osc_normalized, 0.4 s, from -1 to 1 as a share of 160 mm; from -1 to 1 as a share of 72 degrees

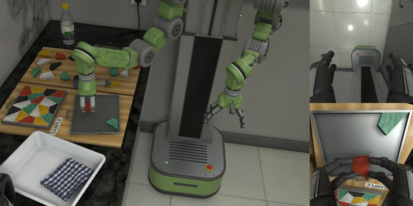R 431 -477 57, -1 -1 -100, 98 21 -1, 32, tips 19 -24 130, 18 23 131, -18 23 130, -18 -22 131. L 381 76 26, 0 0 -100, 0 -100 0, 126, tips 18 74 147, 18 -74 147, -18 -74 147, -18 74 147. Base. Camera 1407 -172 978, -75 -3 -66, -10 99 7

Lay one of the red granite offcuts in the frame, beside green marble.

[0.375, 0.232, -0.008, -0.003, 0.002, -0.014, 0.73, 0.000, 0.000, 0.000, 0.000, 0.000, 0.000, 0.000, 0.000, 0.000, 0.000, 0.000, 0.000, 0.000, 0.000, 0.000, 0.000, 0.000, 0.000, -1.00, 0.000, 0.000, 0.000, 0.000, 0.000, 0.000, 0.000, 0.000, 0.000, 0.000, 0.000, 0.000, 0.000, 0.000, 0.000]
